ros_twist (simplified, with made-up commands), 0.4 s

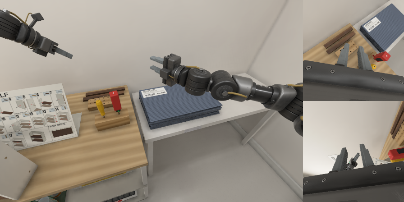R 645 -23 386, 73 68 -2, -1 -1 -100, 32. L 724 374 393, 58 -41 -71, -58 -81 -1, 22. Base. Head -1 42. Camera 134 -3 630, 74 -2 -67, -2 -100 0

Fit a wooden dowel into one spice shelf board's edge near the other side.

right_twist: {linear: {x: -0.001, y: 0.002, z: -0.001}, angular: {x: 0.00, y: 0.00, z: 0.00}}
right_gripper: {position: 0.032}
left_twist: {linear: {x: -0.001, y: 0.005, z: -0.001}, angular: {x: 0.00, y: 0.00, z: 0.00}}
left_gripper: {position: 0.022}
cmd_vel: {linear: {x: 0.000, y: 0.000}, angular: {z: -0.209}}
head: {pan: 0.00, tilt: 0.00}
